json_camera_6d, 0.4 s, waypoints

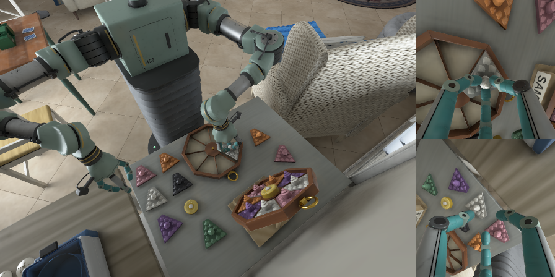R -294 163 650, 31 69 65, -68 -32 66, 46, tips 0 -31 146, 26 15 146, -27 16 147. L 94 34 793, 30 55 78, 92 5 -39, 16, tips 0 16 146, 14 -8 146, -13 -7 145. Base. Camera 763, -3 -52 -85
{"right": {"position": [-0.294, 0.163, 0.650], "rotation": [-0.665, 0.647, -0.373, -0.679, -0.317, 0.662], "gripper": 0.046, "thumb": [0.000, -0.031, 0.146], "index": [0.026, 0.015, 0.146], "middle": [-0.027, 0.016, 0.147]}, "left": {"position": [0.094, 0.034, 0.793], "rotation": [0.251, -0.831, 0.495, 0.920, 0.046, -0.389], "gripper": 0.016, "thumb": [0.000, 0.016, 0.146], "index": [0.014, -0.008, 0.146], "middle": [-0.013, -0.007, 0.145]}, "base": [0.000, 0.000, 0.000]}

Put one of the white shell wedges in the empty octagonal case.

{"right": {"position": [-0.294, 0.163, 0.650], "rotation": [-0.665, 0.646, -0.374, -0.680, -0.317, 0.661], "gripper": 0.046, "thumb": [0.000, -0.031, 0.146], "index": [0.027, 0.015, 0.147], "middle": [-0.027, 0.016, 0.147]}, "left": {"position": [0.093, 0.037, 0.796], "rotation": [0.253, -0.833, 0.493, 0.917, 0.044, -0.396], "gripper": 0.001, "thumb": [0.000, -0.003, 0.136], "index": [-0.008, 0.006, 0.132], "middle": [0.008, 0.004, 0.131]}, "base": [0.000, 0.000, -0.001]}
